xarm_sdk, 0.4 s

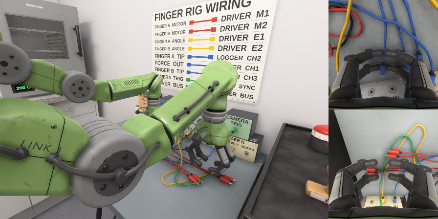R 477 -243 59, 0 0 -100, 1 100 0, 21, tips 19 -18 131, 18 18 131, -18 18 131, -18 -18 131. L 608 101 -1, 0 0 -100, 30 96 0, 0, tips 19 9 132, 18 -6 132, -18 -14 130, -18 13 130. Base. Camera 86 -402 370, 73 61 -32, 65 -76 1
right.set_servo_cartesian([477.0, -242.7, 59.2, 179.8, 0.1, 179.6])
right.set_gripper_position(139)
right.move_thumb(18.7, -18.5, 130.8)
right.move_index(18.4, 18.2, 130.8)
right.move_middle(-18.4, 18.2, 130.7)
right.move_ring(-18.4, -18.3, 130.6)
left.set_servo_cartesian([607.9, 100.5, -1.4, -179.8, -0.2, 162.8])
left.set_gripper_position(0)
left.move_thumb(18.8, 8.5, 131.8)
left.move_index(18.4, -6.1, 132.0)
left.move_middle(-18.4, -13.6, 130.3)
left.move_ring(-18.4, 13.2, 130.3)
base.move(0.0, 0.0, 0.0)

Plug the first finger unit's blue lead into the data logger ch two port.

right.set_servo_cartesian([477.5, -242.5, 59.1, 179.8, 0.1, 179.6])
right.move_thumb(18.7, -18.7, 131.0)
right.move_index(18.4, 18.7, 130.8)
right.move_middle(-18.4, 18.0, 130.6)
right.move_ring(-18.4, -18.3, 130.8)
left.set_servo_cartesian([607.3, 100.4, -4.1, -179.8, -0.2, 162.9])
left.move_thumb(18.8, -9.6, 116.7)
left.move_index(18.4, 20.6, 108.9)
left.move_middle(-18.4, 13.0, 111.5)
left.move_ring(-18.4, -13.4, 111.5)
